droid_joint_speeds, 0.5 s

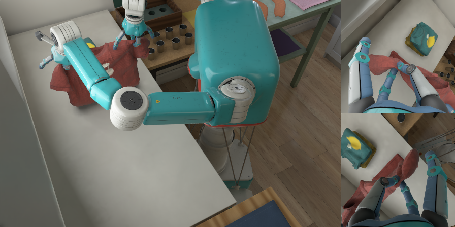R joints 130 38 -90 102 121 -91 -31, 372 -61 1049, 11 -23 -97, -42 87 -25, 0, tips 0 -5 124, 75 0 122, 0 8 124, -75 0 122. L joints 99 40 -64 72 -85 74 -12, 608 55 1054, 33 -40 -85, 31 -81 50, 0, tips 0 5 125, 76 0 122, 0 -8 125, -76 0 122. Torso joints 352. Base. Camera 255 864 1799, -2 -61 -79, -100 2 1

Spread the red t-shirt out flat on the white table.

[-0.05, -0.27, 0.01, -0.01, -0.06, 0.15, 0.22, 1.00, 0.000, 0.000, 0.000, 0.000, 0.000, 0.000, 0.000, 0.000, 0.000, 0.000, 0.000, 0.000, -0.24, 0.30, 0.02, 0.42, -0.01, -0.11, 0.05, 1.00, 0.000, 0.000, 0.000, 0.000, 0.000, 0.000, 0.000, 0.000, 0.000, 0.000, 0.000, 0.000, 0.000, 0.000, 0.000, 0.000]
